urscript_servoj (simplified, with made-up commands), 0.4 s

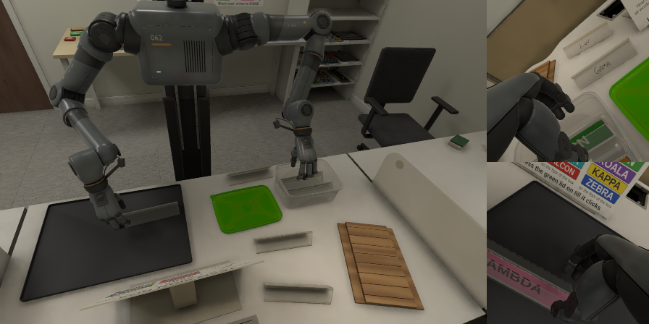R joints -2 44 -28 113 38 -64 28, 448 -221 54, -31 14 -94, 94 20 -28, 43, tips 17 17 124, 26 76 125, 6 77 124, -13 40 66. L joints -49 91 -2 128 8 -31 83, 385 402 144, 0 0 -100, -99 -14 0, 51, tips 17 -7 124, 26 -75 125, 6 -74 124, -15 -74 121. Torso joints 726. Base. Camera 1027 47 814, -72 16 -68, 16 99 7
right: servoj([-0.0321, 0.7749, -0.4859, 1.9736, 0.6569, -1.1149, 0.4960])
right: rq_move(142)
right: set_thumb([0.017, 0.017, 0.124])
right: set_index([0.026, 0.076, 0.125])
right: set_middle([0.006, 0.077, 0.124])
right: set_ring([-0.013, 0.040, 0.066])
left: servoj([-0.8619, 1.5865, -0.0293, 2.2354, 0.1449, -0.5344, 1.4572])
left: rq_move(120)
left: set_thumb([0.017, -0.007, 0.124])
left: set_index([0.026, -0.075, 0.125])
left: set_middle([0.006, -0.074, 0.124])
left: set_ring([-0.015, -0.074, 0.121])
set_torso([0.726])
set_base([0.000, 0.000, 0.0000])

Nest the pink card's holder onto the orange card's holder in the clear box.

right: servoj([-0.0294, 0.7463, -0.5170, 1.9227, 0.6272, -1.0760, 0.4895])
right: set_thumb([0.017, 0.018, 0.124])
right: set_index([0.026, 0.077, 0.125])
right: set_ring([-0.013, 0.041, 0.066])
left: servoj([-0.3540, 1.4333, -0.5107, 2.3921, 0.1000, -0.9214, 1.4360])
left: rq_move(142)
left: set_thumb([0.017, -0.016, 0.124])
left: set_index([0.026, -0.075, 0.124])
left: set_middle([0.006, -0.075, 0.125])
left: set_ring([-0.015, -0.075, 0.121])
